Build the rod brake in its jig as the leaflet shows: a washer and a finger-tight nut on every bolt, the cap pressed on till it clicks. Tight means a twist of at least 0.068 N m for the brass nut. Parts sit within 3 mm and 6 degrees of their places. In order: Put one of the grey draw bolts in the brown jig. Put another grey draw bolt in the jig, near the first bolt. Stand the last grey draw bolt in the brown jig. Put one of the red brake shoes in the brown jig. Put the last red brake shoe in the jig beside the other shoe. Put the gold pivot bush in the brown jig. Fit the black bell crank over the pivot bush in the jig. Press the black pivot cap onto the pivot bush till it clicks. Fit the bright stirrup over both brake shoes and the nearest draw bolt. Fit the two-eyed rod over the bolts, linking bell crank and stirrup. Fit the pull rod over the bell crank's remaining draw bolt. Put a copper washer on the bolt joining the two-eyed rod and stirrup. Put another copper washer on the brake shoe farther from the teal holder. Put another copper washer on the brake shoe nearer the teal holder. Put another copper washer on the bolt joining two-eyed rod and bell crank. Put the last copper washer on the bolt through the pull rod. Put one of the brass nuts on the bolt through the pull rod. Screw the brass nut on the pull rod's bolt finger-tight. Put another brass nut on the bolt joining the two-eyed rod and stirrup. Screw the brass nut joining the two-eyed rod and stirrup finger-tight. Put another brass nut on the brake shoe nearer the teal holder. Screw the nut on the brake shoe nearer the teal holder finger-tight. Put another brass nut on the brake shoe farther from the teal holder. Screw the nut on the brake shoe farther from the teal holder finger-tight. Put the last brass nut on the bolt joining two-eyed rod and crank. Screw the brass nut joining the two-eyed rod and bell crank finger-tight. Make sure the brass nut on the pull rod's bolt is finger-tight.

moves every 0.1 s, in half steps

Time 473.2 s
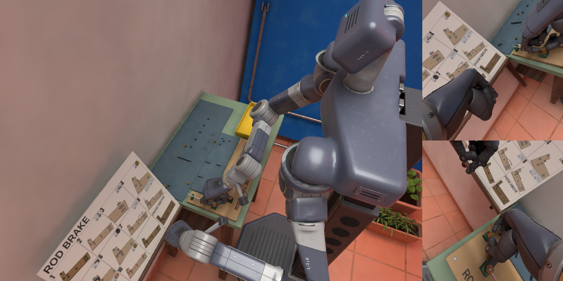C550 R501745378500600500400500492005t518532606i519560608m507544572r490540564l478540557e552703455 L476736339500600500566500425000t521456580i518453624m506456574r490460566l478461560e560691283

Rt491501500i509498500
Rt490502500i507496500
Rt494503500i503496500
Rt500505500i499494499
Rt504507499i496493498
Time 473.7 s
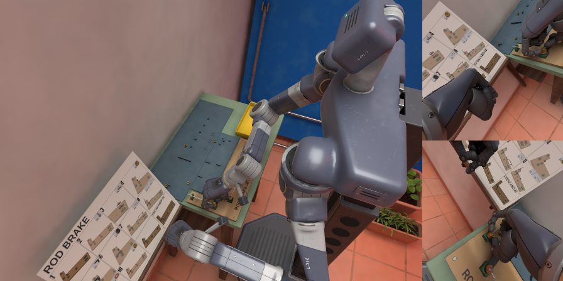C550 R501745378500600500400500493000t509537606i526554608m507544572r490540564l478540557e552703455 L476736339500600500566500425000t521456580i518453624m506456574r490460566l478461560e560691283

Rt505507498i496493497
Rt505504499i497496498
hold
Rt506503498i497496497
Rt506503498i496496497
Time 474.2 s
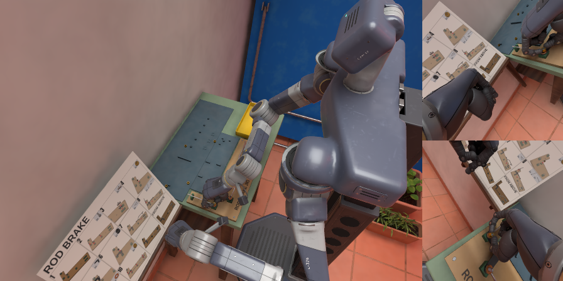C550 R501745378500600500400500493000t512537606i525555608m507544572r490540564l478540557e552703455 L476736339500600500566500425000t521456580i518453624m506456574r490460566l478461560e560691283

Rt506503497
Rt506504497i496496497
Rt505504497
Rt505505497
Rt504505498
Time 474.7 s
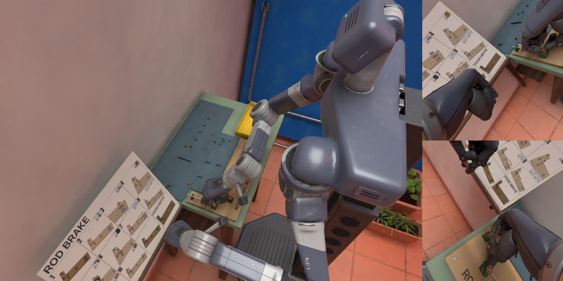C550 R501745378500600500400500493000t518535606i519556608m507544572r490540564l478540557e552703455 L476736339500600500566500425000t521456580i518453624m506456574r490460566l478461560e560691283

Rt502499500i499502500
Rt501497500i499505500
Rt500497500
Rt496499500i503502500
Rt492501500i507499500
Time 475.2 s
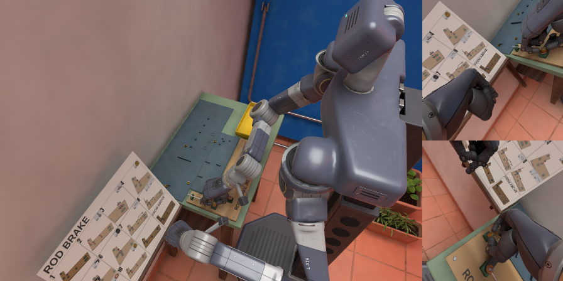C550 R501745378500600500400500492005t517532606i520560608m507544572r490540564l478540557e552703455 L476736339500600500566500425000t521456580i518453624m506456574r490460566l478461560e560691283

Rt490502500i509497500
Rt493503499i506496499
Rt498504500i501495499
Rt503506499i497493498
Rt505507499i496493498
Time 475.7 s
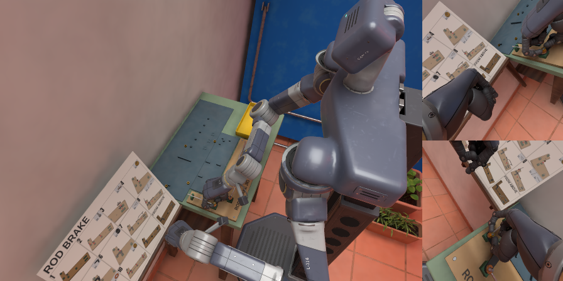C550 R501745378500600500400500493000t509537606i526554607m507544572r490540564l478540557e552703455 L476736339500600500566500425000t521456580i518453624m506456574r490460566l478461560e560691283

Rt505504499
R503500501i497496498
Rt505503498i496496497
Rt505503498
Rt506503498i496496497
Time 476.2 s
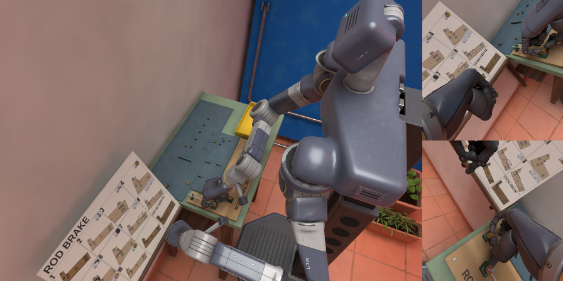C550 R500745378500600500400500493000t513536606i524555608m507544572r490540564l478540557e552703455 L476736339500600500566500425000t521456580i518453624m506456574r490460566l478461560e560691283

Rt506504497
Ri497496497
Rt505505497i498496497
hold
Rt502499500i499501500
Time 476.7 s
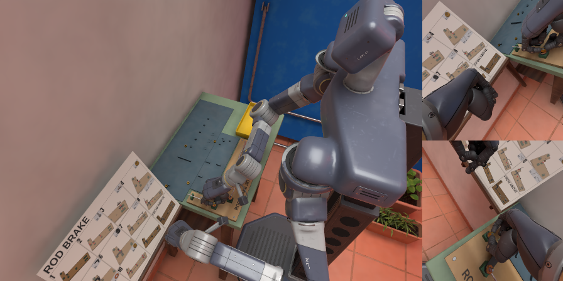C550 R501745378500600500400500493000t518535606i519556608m507544572r490540564l478540557e552703455 L476736339500600500566500425000t521456580i518453624m506456574r490460566l478461560e560691283

Rt501498500i499504500
Rt500497500i499505500
Rt498498500i502503500
Rt494500500i506500500
Rt491502500i509497500
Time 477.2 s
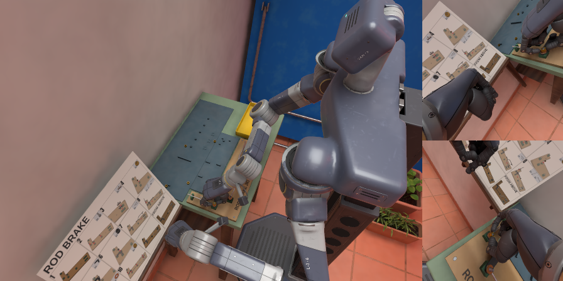C550 R501745378500600500400500492004t515533606i523560608m507544572r490540564l478540557e552703455 L476736339500600500566500425000t521456580i518453624m506456574r490460566l478461560e560691283

Rt491502500
Rt496503500i503496499
Rt501505499i498494498
Rt505507499i496492498
Rt505505499i496494498
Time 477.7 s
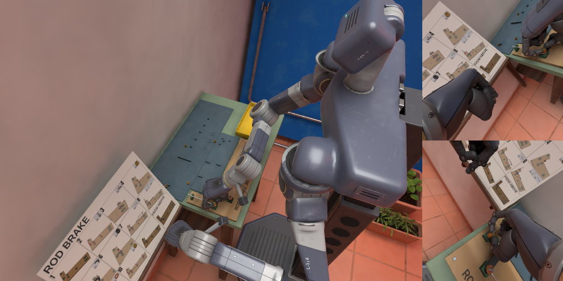C550 R501745378500600500400500493000t510537606i526553608m507544572r490540564l478540557e552703455 L476736339500600500566500425000t521456580i518453624m506456574r490460566l478461560e560691283

hold
Rt505504499
Rt505503498i496496497
Rt506503497
Rt506504497i496496497
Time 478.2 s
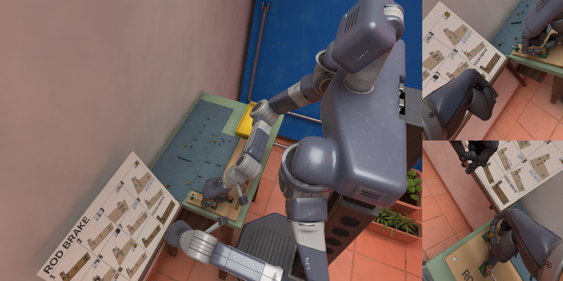C550 R500745378500600500400500493000t514535606i523555608m507544572r490540564l478540557e552703455 L476736339500600500566500425000t521456580i518453624m506456574r490460566l478461560e560691283

Rt505504497i497496497
Rt504505497i497496497
Rt504505498
Rt502499500i499500500
Ri500503500
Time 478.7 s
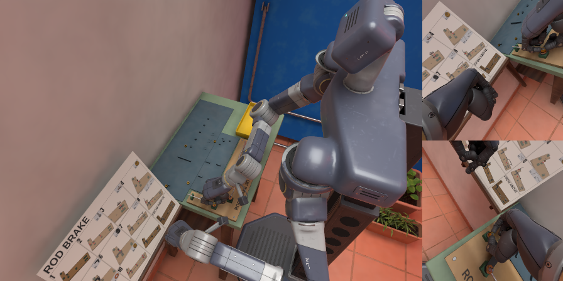C550 R501745378500600500400500493001t518534606i519556608m507544572r490540564l478540557e552703455 L476736339500600500566500425000t521456580i518453624m506456574r490460566l478461560e560691283

Rt501498500i499505500
Rt500498499i501504499
Rt496499500i505501500
Rt492501500i508498500
Rt490502500i508496500
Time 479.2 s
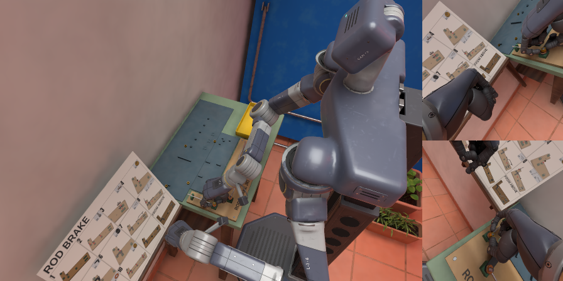C550 R501745378500600500400500492003t513533606i525559608m507544572r490540564l478540557e552703455 L476736339500600500566500425000t521456580i518453624m506456574r490460566l478461560e560691283

Rt493503500i504496500
Rt499504499i500495499
Rt504506499i497494498
Rt505507499i496493498
Rt505504499
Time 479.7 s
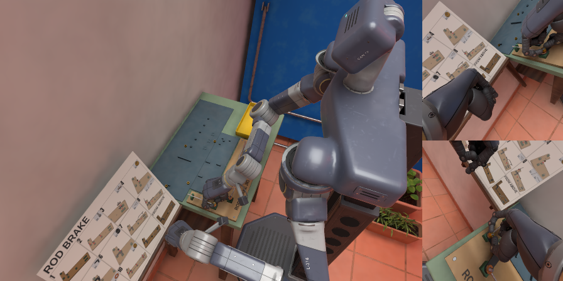C550 R501745378500600500400500493000t510538606i526554608m507544572r490540564l478540557e552703455 L476736339500600500566500425000t521456580i518453624m506456574r490460566l478461560e560691283

Ri497496498
Rt505503498i496496497
Rt505503498
Rt506504498i496496497
Rt506504498i497496497
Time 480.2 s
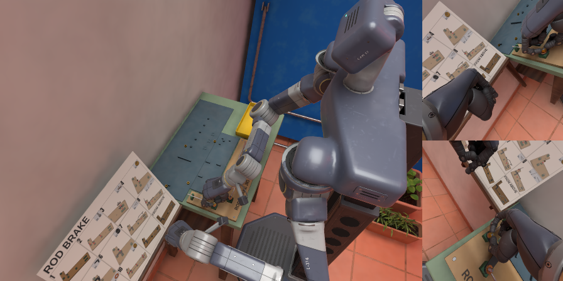C550 R501745378500600500400500493000t514535606i522555609m507544572r490540564l478540557e552703455 L476736339500600500566500425000t521456580i518453624m506456574r490460566l478461560e560691283

Ri497496497
Rt505505497
hold
Rt502499499i499501499
Rt501498499i499504499
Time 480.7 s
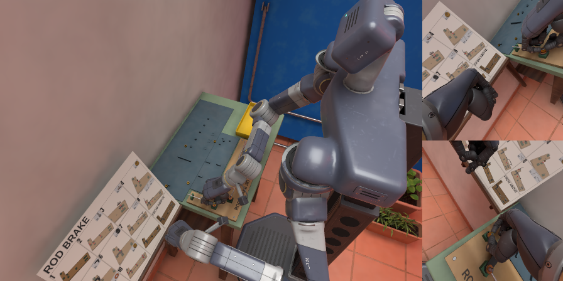C550 R501745378500600500400500493000t518535606i519556608m507544572r490540564l478540557e552703455 L476736339500600500566500425000t521456580i518453624m506456574r490460566l478461560e560691283

Rt500497500i499505500
Rt497498500i503503500
Rt493500500i507500500
Rt490502500i509497500
Rt492503500i506496500
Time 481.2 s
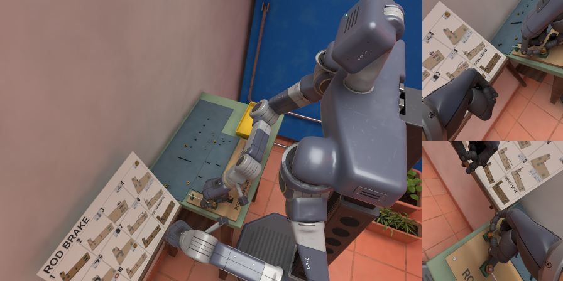C550 R501745378500600500400500492003t510534605i526559608m507544572r490540564l478540557e552703455 L476736339500600500566500425000t521456580i518453624m506456574r490460566l478461560e560691283

Rt497503500i502495499
Rt502505499i498494498
Rt505507499i496493498
Rt505505499
hold
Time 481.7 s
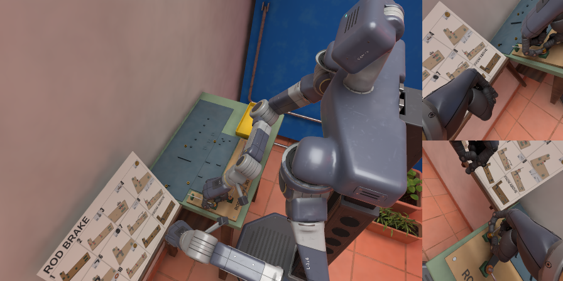C550 R501745378500600500400500493000t510537606i526554608m507544572r490540564l478540557e552703455 L476736339500600500566500425000t521456580i518453624m506456574r490460566l478461560e560691283

Rt505503499i497496498
Rt505503498i496496497
Rt506503498
Rt506504498i496496497
Rt506504497i497496497
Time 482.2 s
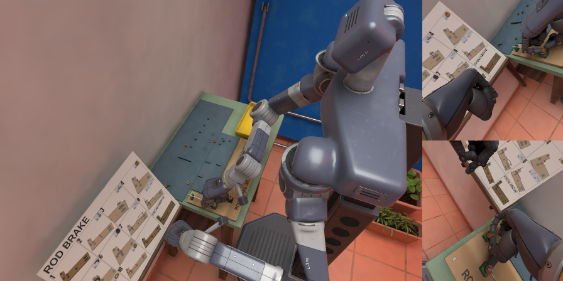C550 R500745378500600500400500493000t514535606i523555608m507544572r490540564l478540557e552703455 L476736339500600500566500425000t521456580i518453624m506456574r490460566l478461560e560691283

Ri497496497
Rt504505497
Rt502499500i498501500
Rt502498500i499503500
Rt501497500i499505500
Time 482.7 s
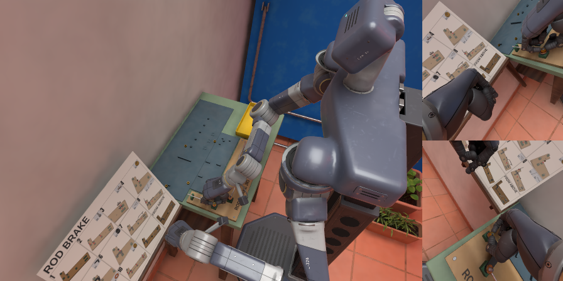C550 R501745378500600500400500492002t519534606i518558608m507544572r490540564l478540557e552703455 L476736339500600500566500425000t521456580i518453624m506456574r490460566l478461560e560691283

Rt499498500i502504500
Rt494500500i505501500
Rt491501500i509498500
Rt490502500i507496500
Rt495503500i504496499
